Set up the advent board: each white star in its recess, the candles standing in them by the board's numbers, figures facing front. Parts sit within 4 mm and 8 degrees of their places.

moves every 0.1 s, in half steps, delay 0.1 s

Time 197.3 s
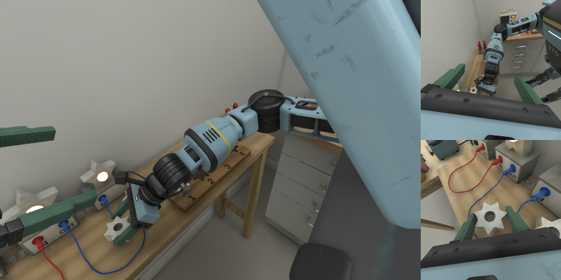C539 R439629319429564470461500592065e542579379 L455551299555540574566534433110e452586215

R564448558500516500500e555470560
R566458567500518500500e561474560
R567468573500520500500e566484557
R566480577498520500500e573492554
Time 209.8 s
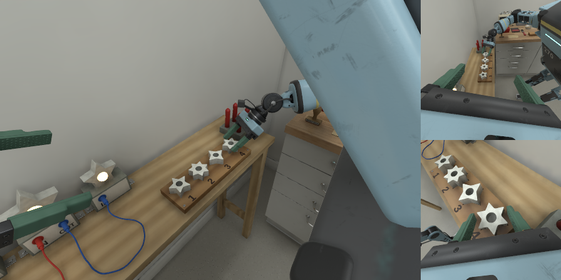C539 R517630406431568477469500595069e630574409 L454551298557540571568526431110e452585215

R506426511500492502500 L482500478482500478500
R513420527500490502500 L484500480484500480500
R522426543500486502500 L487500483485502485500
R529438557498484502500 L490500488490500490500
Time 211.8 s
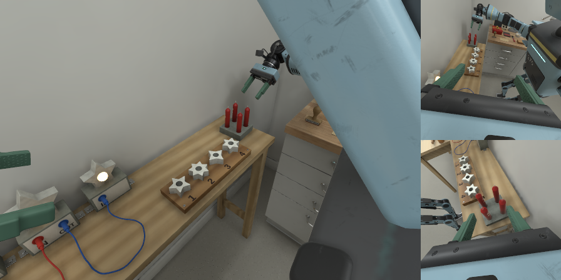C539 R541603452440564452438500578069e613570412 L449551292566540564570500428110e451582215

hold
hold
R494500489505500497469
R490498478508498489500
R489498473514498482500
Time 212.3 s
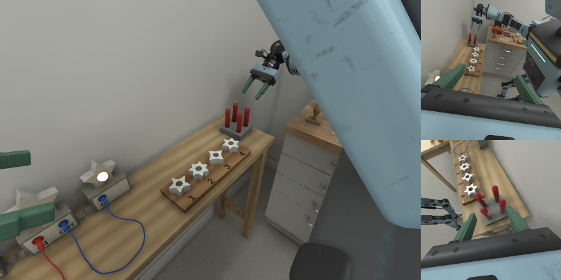C539 R541603451441566453438500578059e615570412 L449551292566540564570500428110e451582215

R489498475519498477500
R490502478521496476500
R490500480521496476500
R491502482520496473500
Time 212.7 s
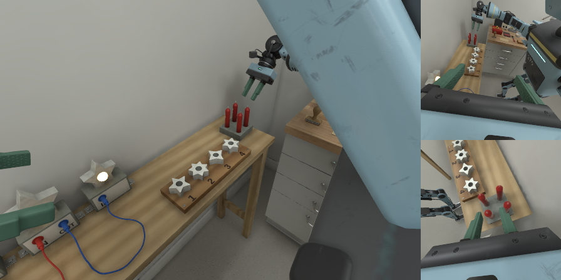C539 R539603446451577460437500578038e618567411 L449551292566540564570500428110e451582215

R493500482522496474500
R492500480521496476500e487478501
R492502480521496476500
R490502478521496476500
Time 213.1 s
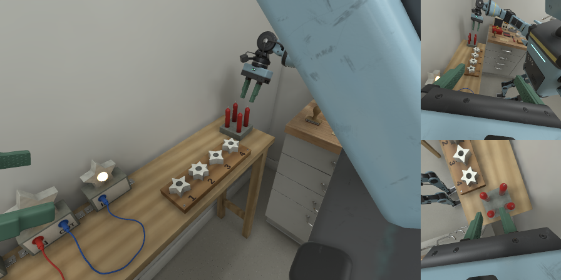C539 R537603442470592474434500576038e616563411 L449551292566540564570500428110e451582215

R489504475521498478500
R487508473513498484500
R487514473506498491500
R491516482
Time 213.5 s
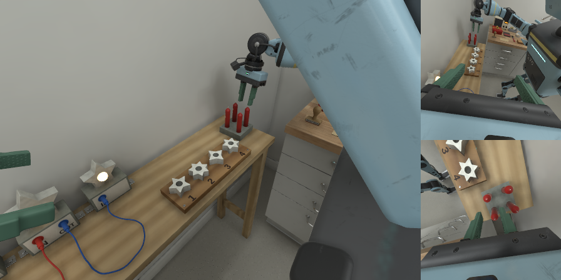C539 R534604436485598487433500574038e612560412 L449551292566540564570500428110e451582215

R497512493
R500508500500500500500
hold
hold
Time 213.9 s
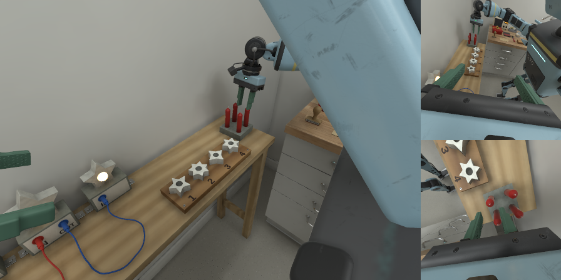C539 R533607434487598488433500574038e612561412 L449551292566540564570500428110e451582215

hold
hold
R491516492
R484532487
R485542485
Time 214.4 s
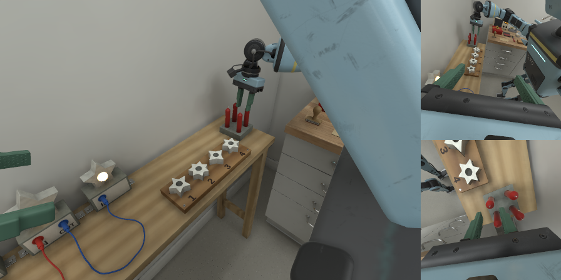C539 R532609433487598488433500574038e611562412 L449551292566540564570500428110e451582215

R488542489
R491542492
R495542495
R496534497
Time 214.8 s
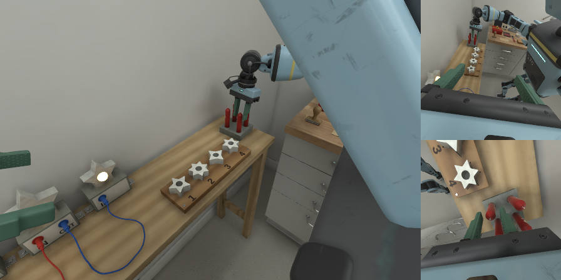C539 R530618431487598488433500574038e610565412 L449551292566540564570500428110e451582215

R500524498
R500512500
hold
R500500500
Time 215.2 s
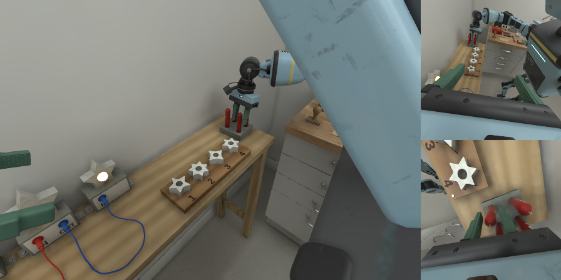C539 R529623431487598488433500574038e609567412 L449551292566540564570500428110e451582215

hold
R500500500500500500476
hold
hold
hold
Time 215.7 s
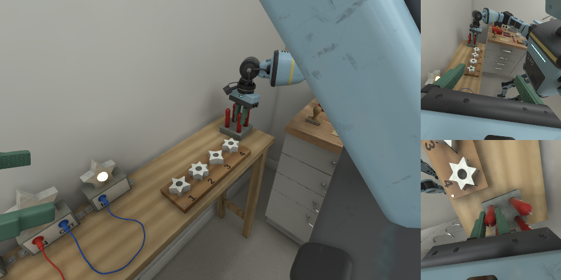C539 R529623431487598488433500574021e609567412 L449551292566540564570500428110e451582215

R500498500
R500488500500500500493
R500476500e500484500
R500464500
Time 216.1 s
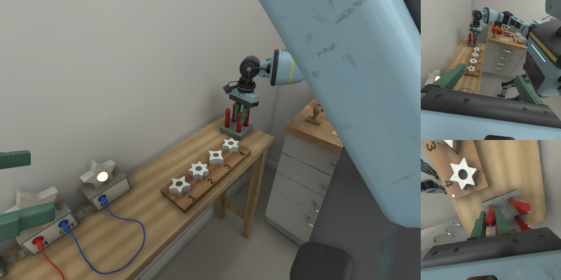C539 R529621431487598488433500574020e609566412 L449551292566540564570500428110e451582215

R498454500500504500500
R493448493500516500500
R487446485500528500500
R479456473500536500500
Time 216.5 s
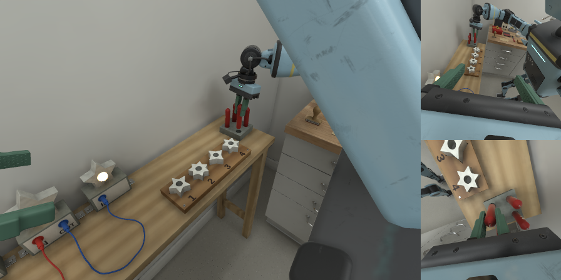C539 R529611430486598489439500579020e610562412 L449551292566540564570500428110e451582215

R472468466500538500500
R470480465500538500500
R470484465500538500500
R473490464500538500500
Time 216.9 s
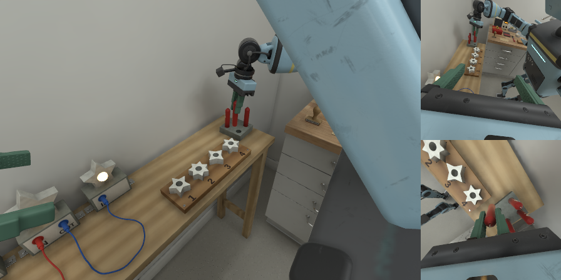C539 R523605423484598493463500593020e608560412 L449551292566540564570500428110e451582215

R472492466500538500500
R474496468500538500500e480488500
R474496468500538500500e480486496
R476498468500538500500e480490498
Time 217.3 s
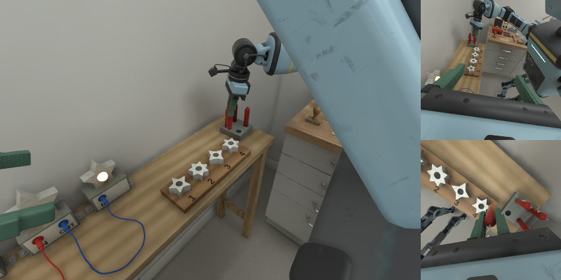C539 R517603416483599498491500600020e604558411 L449551292566540564570500428110e451582215

R476498468500538500500e476492497
R477500471500538500500e474492497
R477500471500538500500e472492496
R477500471500538500500e475488495
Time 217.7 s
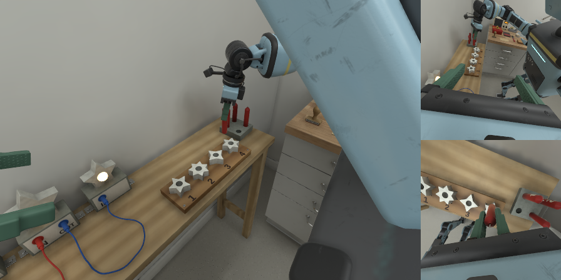C539 R512603409483599503519500598020e599556411 L449551292566540564570500428110e451582215

R477498471500538500500e473488494
R479500471500538500500
R479498471500538500500
R479500471500538500500
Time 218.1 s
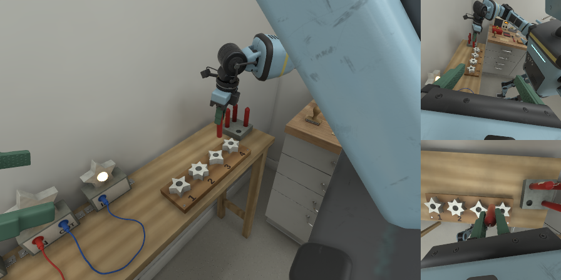C539 R507603403485599507546500589020e593554410 L449551292566540564570500428110e451582215

R479500473500538500500
R479500473500538500500
R477500471500538500500
R477500471502538500500
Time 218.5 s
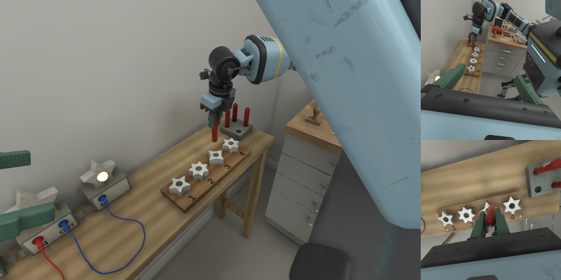C539 R503603397488599511569501572020e586552408 L449551292566540564570500428110e451582215

R479500471502538500500
R479498471500538500500
R479500471500538500500
R479500471500538500500
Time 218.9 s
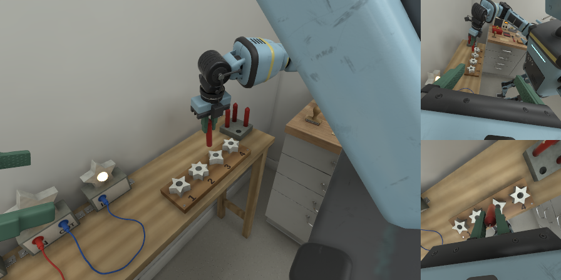C539 R499603391491599515585500553020e578551405 L449551292566540564570500428110e451582215

R480500469500538502500e463486480
R478500469500538502500
R478500469500538500500
R478498469500538500500
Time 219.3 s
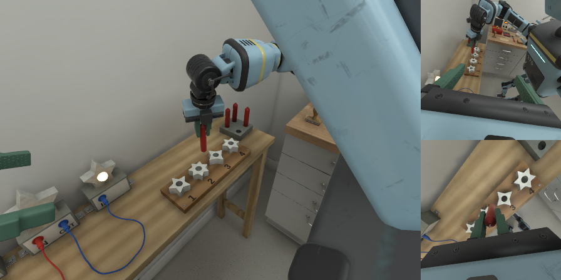C539 R494603384495599517597501523020e570549401 L449551292566540564570500428110e451582215

R476500468500536500500
R476500466500536500500
R477500465500538500500
R475502462500538500500
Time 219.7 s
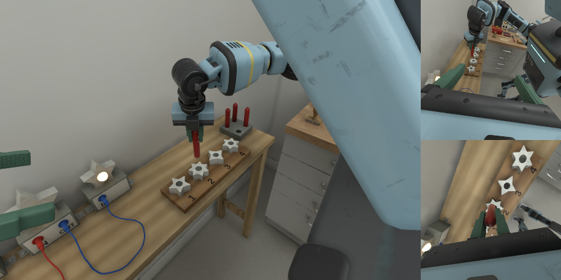C539 R489603377500599517600500495020e561548396 L449551292566540564570500428110e451582215

R473502462500538500500
R472504459500538500500
R470504459500538502500
R468508457502538502500
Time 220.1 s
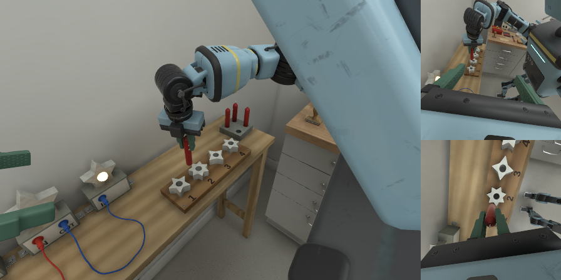C539 R483604368505599516594500467020e553548389 L449551292566540564570500428110e451582215

R469512455502536500500
R474520460500524500500
R479524471500512500500
R489522485
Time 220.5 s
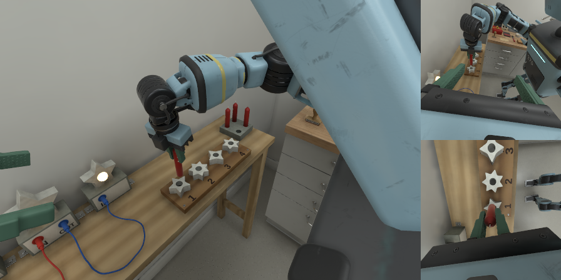C539 R477607359508599515585501447020e544550381 L449551291566540564570500428110e451582215

R497514495
R500506500
R500504500
R500502500
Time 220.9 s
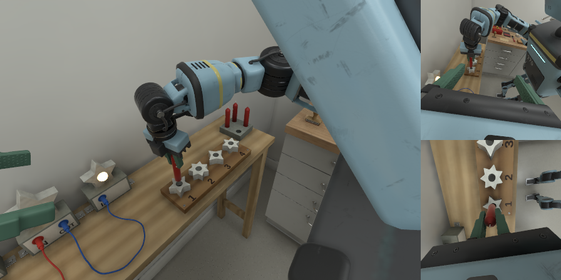C539 R476610358509599515584501446020e542552379 L449551292566540564570500428110e451582215

hold
hold
R502508498
R503516495498500502500
R503520496
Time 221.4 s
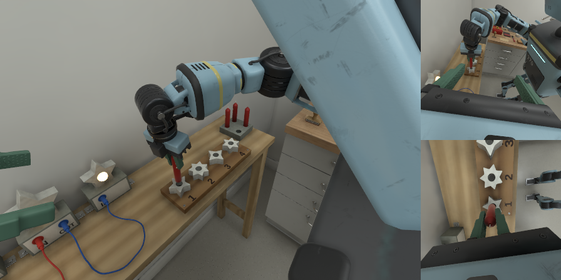C539 R476611358508599515585501447020e542552379 L449551292566540564570500428110e451582215

R500520498
R500522500
R500524500
R500522500
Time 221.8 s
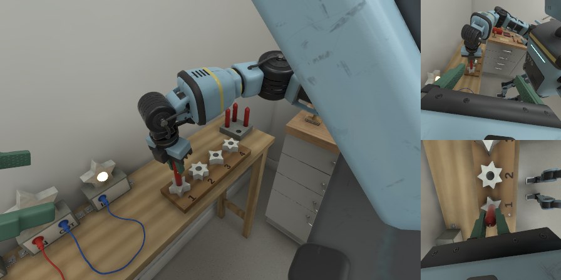C539 R476616357508599514584501446020e542555380 L449551292566540564570500428110e451582215

R500518500
R500510498
hold
hold
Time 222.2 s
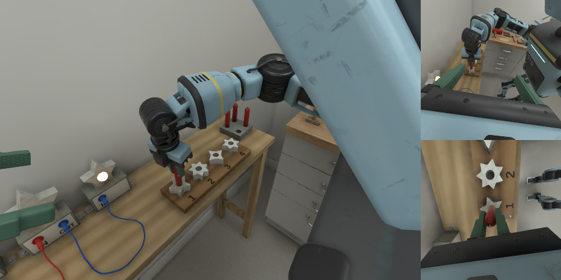C539 R476618357508599514584501446020e542556380 L449551292566540564570500428110e451582215

R500500500
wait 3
R500500500500500500518
hold
hold
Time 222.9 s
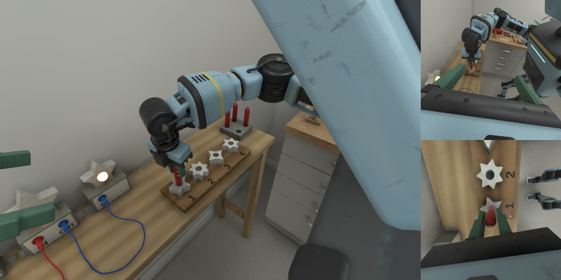C539 R476618357508599514584501446032e542556380 L449551292566540564570500428110e451582215

hold
R498492498
R497474495
R495452493
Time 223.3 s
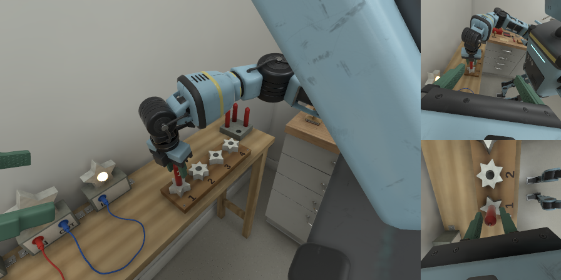C539 R476617357508599514584501446038e542556380 L449551292566540564570500428110e451582215

R494428491
R501424506502502498500
R524454550507502493500
R546488591514502491500
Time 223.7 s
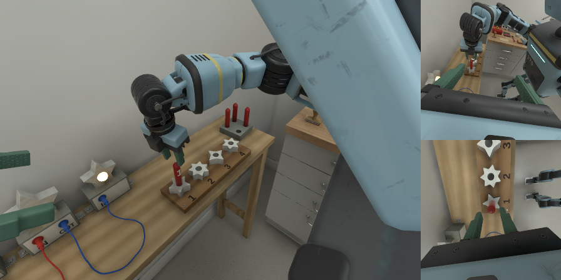C539 R476603357509598515584501446038e542549378 L449551291566540564570500428110e451582215

R555500609517502487500
R553498607519502486500
R554498605521502486500
R554496605524502484500
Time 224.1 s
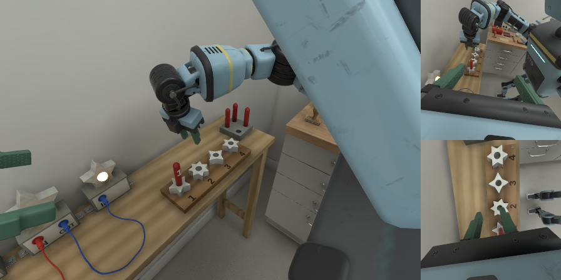C539 R487603380518594528583500445038e550547386 L449551292566540564570500428110e451582215

R555496607524502483500e530484521
R553496607524502483500e526472512
R554496605524502484500e528478514
R554494605524502484500e527492518
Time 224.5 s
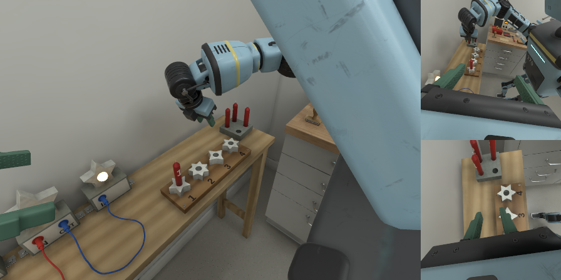C539 R499602403530585543583500444038e557544391 L449551292566540564570500428110e451582215

R554498605522502484500e527502520
R552498605519502486500e528504520
R552502605517502487500e528506520
R546508593514502491500e528516522
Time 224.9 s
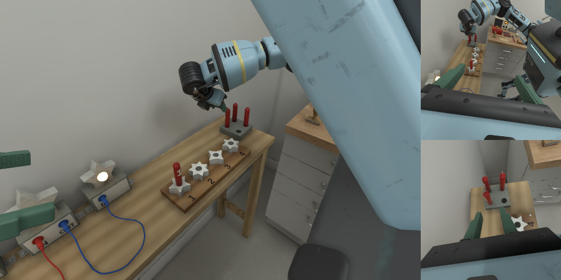C539 R511601426539574554582500442038e563543395 L449551292566540564570500428110e451582215

R533516566509500496500
R521520539505500497500
R509516516
R501510504
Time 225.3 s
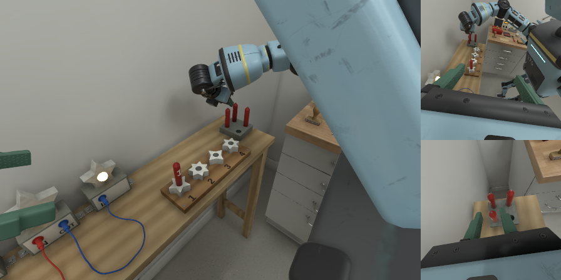C539 R517604438542570558581500442038e568546399 L449551292566540564570500428110e451582215

R498506500
hold
R500502498
hold
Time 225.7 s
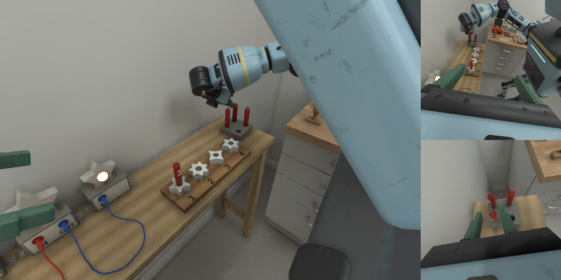C539 R517606439542569558581500441038e567547399 L449551292566540564570500428110e451582215

R500500500
hold
hold
R507516507
R511532515
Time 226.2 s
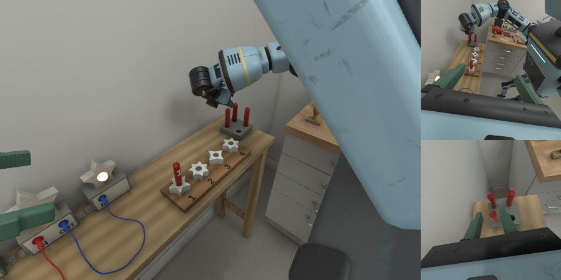C539 R517606439542569558581500441038e568547399 L449551292566540564570500428110e451582215

R513542517
R511542515500500502500
R508544510
R505542507
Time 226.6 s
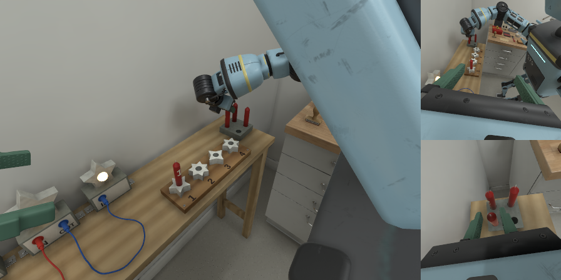C539 R520615442542570558581500441038e569551401 L449551292566540564570500428110e451582215

R502534502
R500524500
R500512500
hold
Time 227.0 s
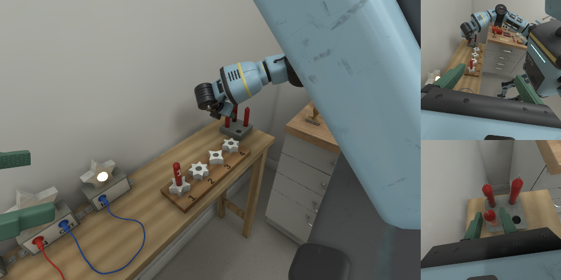C539 R520621443542570558581500441038e568555401 L449551292566540564570500428110e451582215

hold
R500500500500500500476
hold
hold
hold
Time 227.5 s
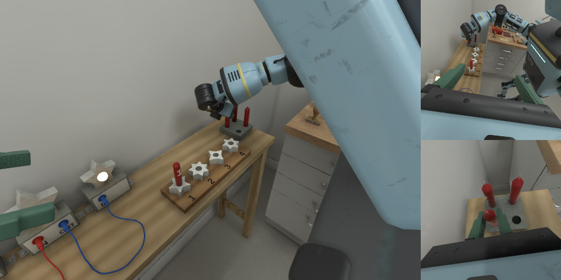C539 R520622443542570558581500441021e568556401 L449551292566540564570500428110e451582215

R500498500
R500488500500500500493
R500476500500500500504
R500462500
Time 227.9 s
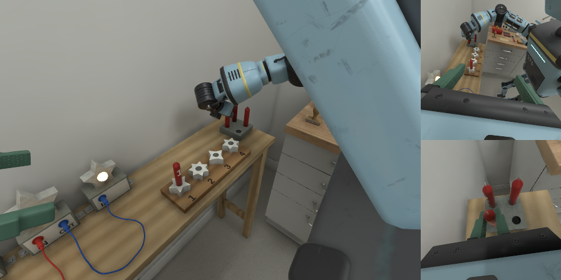C539 R520620443542570558581500441020e568555401 L449551292566540564570500428110e451582215

R500456500500498500500
R496462497500484500500
R495474497500470500500
R495482495500464500500
